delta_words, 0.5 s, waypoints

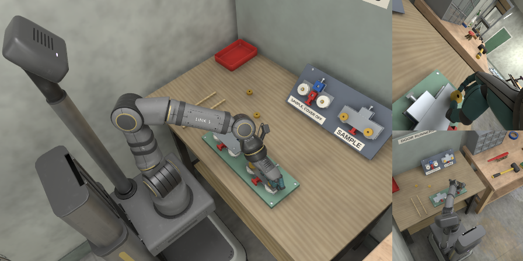R 85 849 450, 0 100 0, 56 0 -83, 13, tips 14 22 90, 14 58 91, 5 38 53. Base. Camera 891, -13 77 62, 99 17 0

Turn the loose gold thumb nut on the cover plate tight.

R right 1 up 2 near 1 ccw 60 open 3t499498500i500502500m500500501 B500500500
